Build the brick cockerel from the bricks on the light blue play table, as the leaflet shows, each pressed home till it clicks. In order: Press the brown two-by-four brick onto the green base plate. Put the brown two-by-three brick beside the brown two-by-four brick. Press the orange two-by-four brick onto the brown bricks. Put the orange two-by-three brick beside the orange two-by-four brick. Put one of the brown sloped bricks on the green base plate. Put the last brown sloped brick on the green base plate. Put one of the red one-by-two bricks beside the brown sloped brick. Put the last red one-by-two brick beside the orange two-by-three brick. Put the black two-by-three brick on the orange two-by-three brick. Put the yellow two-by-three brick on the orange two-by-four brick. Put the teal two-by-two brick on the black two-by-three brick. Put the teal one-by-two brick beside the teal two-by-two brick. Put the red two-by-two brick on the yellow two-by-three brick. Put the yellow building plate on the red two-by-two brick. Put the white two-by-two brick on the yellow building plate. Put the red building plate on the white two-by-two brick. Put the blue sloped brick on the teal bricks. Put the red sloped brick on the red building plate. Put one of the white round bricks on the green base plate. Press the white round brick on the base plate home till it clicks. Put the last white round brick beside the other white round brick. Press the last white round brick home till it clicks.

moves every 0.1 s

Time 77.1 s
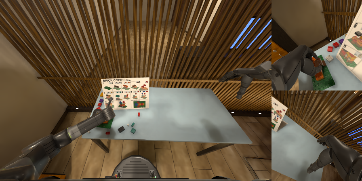C546 R619582332500600500500500600096t515488623i521606624m504606625r487607622l472604602e638541232 L432668341495595532599510486015t515475624i515434625m507457565r490459557l478459553e401616270 E500546

L486503466506499505500t501488497i501511497r500499499
L490516474505499503500t502484496i502515496m500499499l500499499
L493526482503500502500t502482495i503518494m500499499r499499499
L495530489502500502500t502480495i503519494r499499499
L497528495t502479494i503520493r500499499
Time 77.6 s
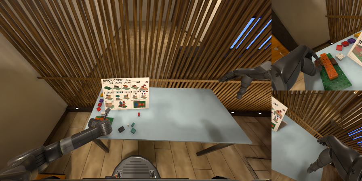C546 R619582332500600500500500600096t515488623i521606624m504606625r487607622l472604602e638541232 L427676329489591539598517488015t515475624i516434625m507455563r490458556l478458551e398618261 E500546

L498520499t502477493i503522492
L499510500i503522493r500499500
Li503521493
Lt502478494
Lt501480495i503520494
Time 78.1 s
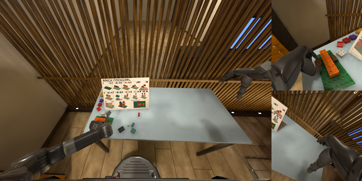C546 R619582332500600500500500600096t515488623i521606624m504606625r487607622l472604602e638541232 L426681329489591539598517488015t515475624i515434625m507455563r490457556l478458551e399619260 E500546

Lt501481495i503519494
Lt501483496i503517495
Lt501485496i502515496
Lt501487497i502513497
Lt501488497
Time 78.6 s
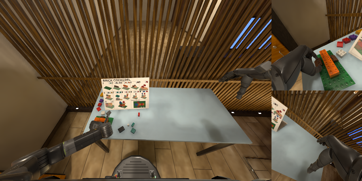C546 R619582332500600500500500600096t515488623i521606624m504606625r487607622l472604602e638541232 L426681329489591539598517488016t515475624i515433626m507455563r490457556l478458551e399619260 E500546

Li502512497
Lt501490498i502511497
L499504501t500491498
L499508502500499500500e503501504
L500509502t500488497i501511497
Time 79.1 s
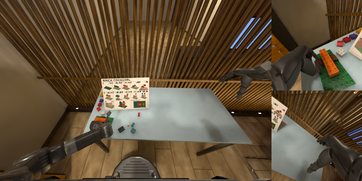C546 R619582332500600500500500600096t515488623i521606624m504606625r487607622l472604602e638541232 L426683329488591539598518489016t515476624i515434625m507455563r490457556l478458551e400619261 E500546

L499506502t501486497i501513497
Lt502485496i502514496
L498501500
L497500501t501487497i502513496
L496500502
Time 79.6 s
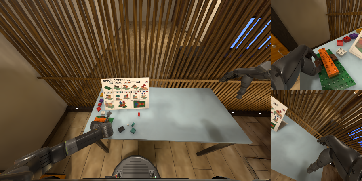C546 R619582332500600500500500600096t515488623i521606624m504606625r487607622l472604602e638541232 L426684330488591539598517489016t515475624i515434625m507455563r490457556l478458551e400620261 E500546

L496500504499500499500t501486497i502514496
L497501505498500498500t501484496i503515496
L497501505494500495500t501483495i503516495
L496501505490500492500
L495501505488500491500t501483496i502517495
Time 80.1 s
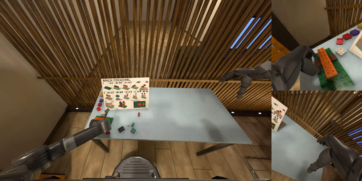C546 R619582332500600500500500600096t515488623i521606624m504606625r487607622l472604602e638541232 L425685331496595530599508488015t515475624i516434625m507455563r490457556l478458551e399618262 E500546

L496501505488500491500t501481495i502519494
L497502503492500494500t502479494i503521493
L499504501t503475492i504524491
L499505499t505464485i507535484
L499506499t505462484i507536483
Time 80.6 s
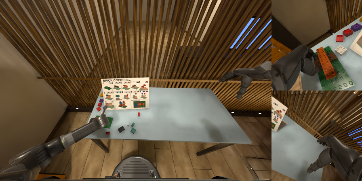C546 R619582332500600500500500600096t515488623i521606624m504606625r487607622l472604602e638541232 L424686332502598521599501487014t515474624i515434625m507455563r490457556l478458551e398617264 E500546

L499508499
L498510499
L499509498
L500508498t504466486i506534485
L500505499t503473491i505527490
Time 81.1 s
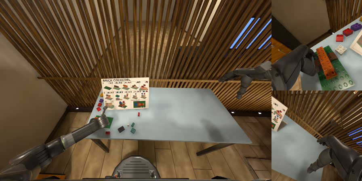C546 R618582332500600500500500600096t515488623i521606624m504606625r487607622l472604602e637541233 L424686332502598522599501487014t515474624i516434625m507455563r490457556l478458551e398617264 E500546

L500503499t502480494i503521493
Lt500483495i500518494
L500503501t499484496i499517495
Lt501484496
Lt502481495i503519494
Lt503479494i504521493
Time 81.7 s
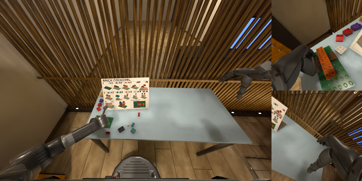C546 R619582332500600500500500600096t515488623i521606624m504606625r487607622l472604602e638541232 L424686332502598521599501487015t515475624i516434625m507455563r490457556l478458551e398617264 E500546

L500502499t501489498i502511498
Lt499500500i499500500
L499501500t499501500i499499500
L499500501t500502500i500499500
L499499501t500502500i500498500
Lt500502500i500498500
L499495500t500505500i500494500m500501504r500502503l501502502
